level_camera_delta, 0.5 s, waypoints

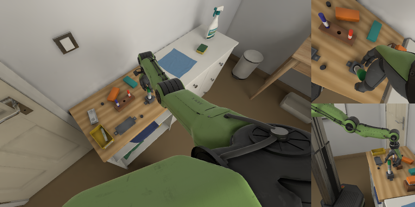R -44 687 499, 35 83 -43, -52 56 64, 58, tips 14 10 124, 24 83 125, 6 83 125, -10 40 66. Camera 814, 0 87 50, 100 0 0

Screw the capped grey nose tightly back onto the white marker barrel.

R500501498501365501501t500499500i500501500m500501500r500500499
